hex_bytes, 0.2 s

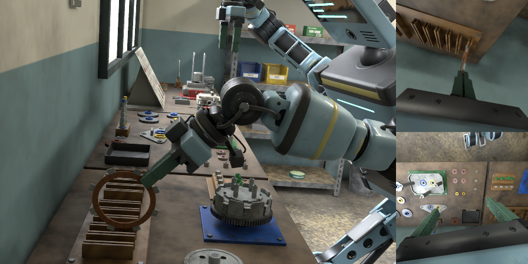R 101 72 1441, 0 100 0, 27 0 -96, 110. L -62 272 748, -69 72 4, 5 9 -99, 2. Base. Camera 434, 2 24 97, 100 -8 0

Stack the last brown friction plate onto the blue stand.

8008008008008008000008C17F568D9658746F2FF9800800800
